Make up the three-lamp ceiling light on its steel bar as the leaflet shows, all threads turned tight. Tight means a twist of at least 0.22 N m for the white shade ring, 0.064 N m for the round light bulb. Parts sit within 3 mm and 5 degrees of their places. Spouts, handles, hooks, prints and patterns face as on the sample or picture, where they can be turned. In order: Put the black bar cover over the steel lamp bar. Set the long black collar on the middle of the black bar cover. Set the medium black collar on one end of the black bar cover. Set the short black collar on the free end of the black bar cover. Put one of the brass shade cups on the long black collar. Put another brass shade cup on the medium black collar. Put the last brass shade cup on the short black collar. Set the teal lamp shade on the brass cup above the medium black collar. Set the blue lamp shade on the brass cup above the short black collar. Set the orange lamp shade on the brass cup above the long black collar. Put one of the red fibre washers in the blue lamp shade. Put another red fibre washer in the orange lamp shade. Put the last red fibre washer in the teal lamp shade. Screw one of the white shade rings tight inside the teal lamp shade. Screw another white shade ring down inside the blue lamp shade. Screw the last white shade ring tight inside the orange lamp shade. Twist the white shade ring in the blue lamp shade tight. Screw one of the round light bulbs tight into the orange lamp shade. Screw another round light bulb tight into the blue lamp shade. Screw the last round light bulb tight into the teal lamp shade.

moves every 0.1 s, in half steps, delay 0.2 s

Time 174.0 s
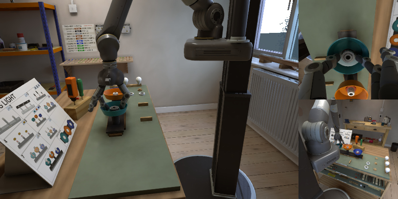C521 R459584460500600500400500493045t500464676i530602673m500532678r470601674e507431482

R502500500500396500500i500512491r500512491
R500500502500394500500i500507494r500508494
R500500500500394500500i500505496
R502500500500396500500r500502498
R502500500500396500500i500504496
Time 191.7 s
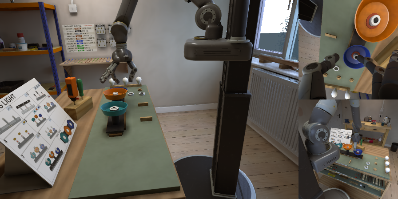C521 R464573532500600499406500467053t500461676i530624657m500537678r470623659e515419530

R509520618
R509526614500496500500
R509548598
R505570576502498502500
R503574544
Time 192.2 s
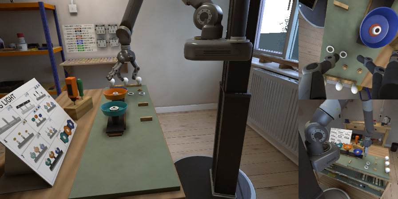C521 R467579565500600499407500464053t500461676i530624657m500537678r470623659e516426550

R501560518
R501532504
R500510498
hold
R500498498500500500500
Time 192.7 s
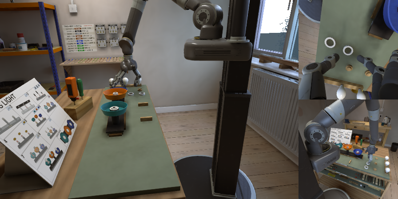C521 R467595577500600500407500463053t500461676i530624657m500537678r470623659e511438560

hold
hold
R500514500
R500530500
R500544500
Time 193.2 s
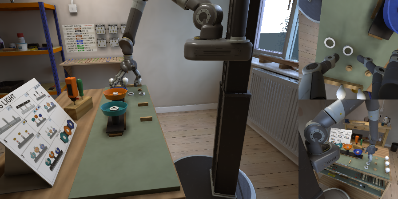C521 R467594577500600500407500463053t500461676i530624657m500537678r470623659e511438560

R500548500
R500542502
R500532500
R500518500
R500510500
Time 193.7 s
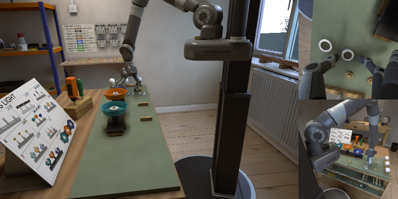C521 R467605577500600500407500463053t500461676i530624657m500537678r470623659e506446562

hold
hold
Rt500508500m500492500r500502498
Rt500511500m500489500
Rt500511500m500489500
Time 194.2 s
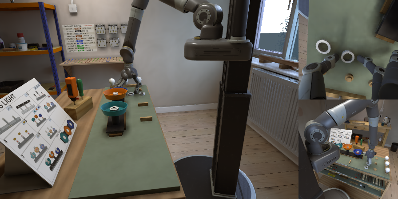C521 R467608577500600500407500463053t500461675i530624657m500537678r470623659e505448562

R500504498t500504499i500499500m500495499r500501499
Rt500507498i500496504m500490497r500498502
Rt500510497i500493506m500485495r500494505
R500504498i500492506m500487496r500492506
Rt500511497i500492506m500487496r500492506
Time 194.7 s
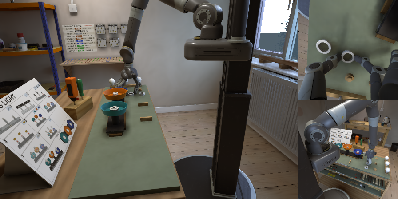C521 R468608577500600500407500463036t500468675i530622659m500527677r470620661e505448562

Ri500492506r500494504
Rt500511498i500492505r500498501
Ri500492505
R500494498i500492505r500503498
R500478498i500492505
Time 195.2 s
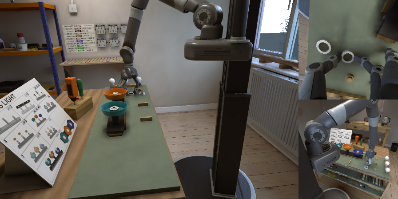C521 R468608577501600500407501463035t500468675i530609669m500527677r470605672e505449562

R500448498i500492504r500504497
R499418496500498500500
R493404481500494500500
R484404458500488500500i500496501
R474420431500478498500
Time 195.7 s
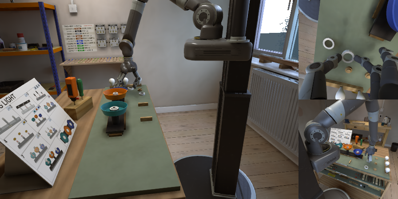C521 R467594576500600500408500462035t500469676i530598675m500527677r470603674e509440560

R464444408500472498500
R460464397500468498500
R460474393500466500500
R460486395498468500500
R463506402498470500500
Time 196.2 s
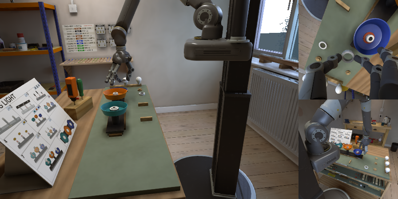C521 R459577553500600501420500440035t500469676i530594676m500527677r470602674e513426546

R471526426500478500500
R484540462500488500500
R496534488
R500516500
hold
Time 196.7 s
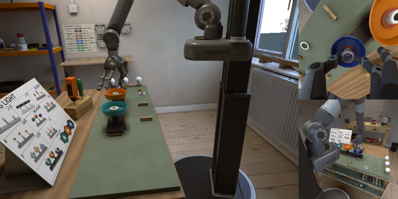C521 R451582534500600500434500425035t500469676i530594676m500527677r470602674e506430537

hold
R500508500
R500516502
R500518502
R500516500
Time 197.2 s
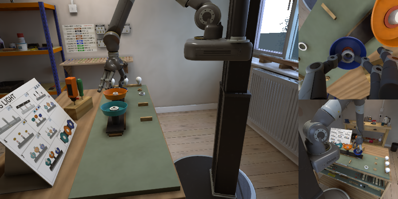C521 R451585534500600500433500425035t500469676i530594676m500527677r470602674e504431537

R502516500
R500514500
hold
R500502500
hold
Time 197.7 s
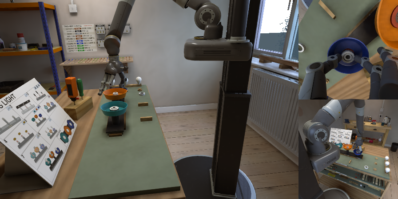C521 R451589534500600500433500426035t500469676i530594676m500527677r470602674e502434537

hold
R500502500500522500500t500512496m500485496
R500502500500548500500t500513496m500483495
R500502500500576500500t500513496m500482495
R500502500498600500500
R500502500498612500500
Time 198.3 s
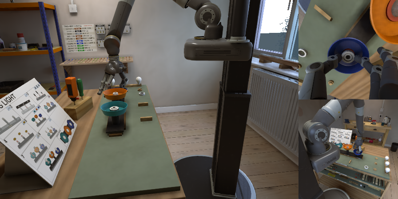C521 R452589534500600500421500438035t500469675i530594676m500527677r470602674e501434535

R500502502500614500500
R500502500500614500500
R502500500500612500500
R502500502500612500500
R502502500500612500500
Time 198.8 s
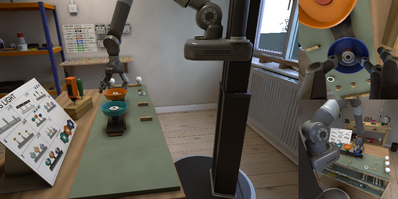C521 R452589534500600500406500535035t500470675i530594676m500528677r470602674e499434525

R502502500502612500500
R502500500502612500500
R502500500500612500500
R502502500500612500500
R502502500500610500500
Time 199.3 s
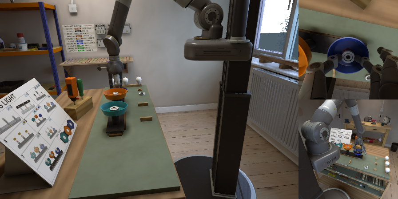C521 R452589534500600500487500599035t500470675i530594676m500528678r470602674e497435511

R502500500500610500500
R502502498502610500500
R502502498502610500500
R502500498500610500500
R502502500500608500500
